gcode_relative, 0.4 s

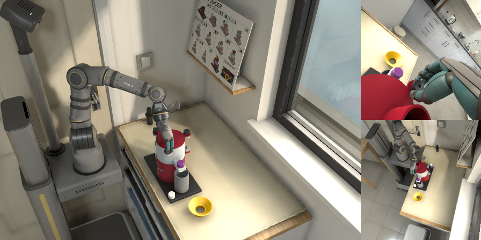R 338 -249 235, 0 0 -100, -19 -98 0, 19, tips 11 23 104, 18 54 105, 3 55 105. Base. Camera -64 -1180 1177, 34 70 -62, 90 -44 0

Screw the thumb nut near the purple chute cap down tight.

G91 G1 X0.1 Y-0.6 Z0.3 A-0.1 B-0.1 C-34.0 S4.4
